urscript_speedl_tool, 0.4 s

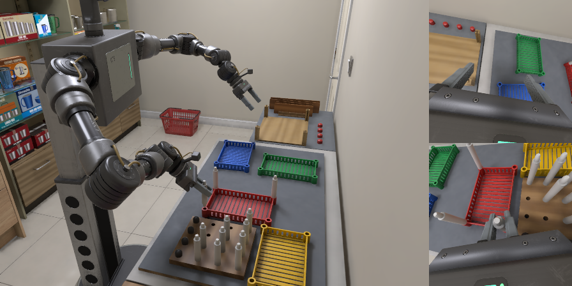R -29 661 950, 71 71 3, 5 0 -100, 18. L 192 538 1507, 65 71 -27, -39 0 -92, 110. Base. Camera 781, 0 45 90, 100 1 0

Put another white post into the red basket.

speedl(in_tool([-0.039, 0.001, 0.041, 0.00, 0.00, 0.00]), a=5) # right
rq_move(254) # right
speedl(in_tool([0.000, 0.000, 0.000, 0.00, 0.00, 0.00]), a=5) # left
rq_move(0) # left
set_base([0.000, 0.000, 0.000])
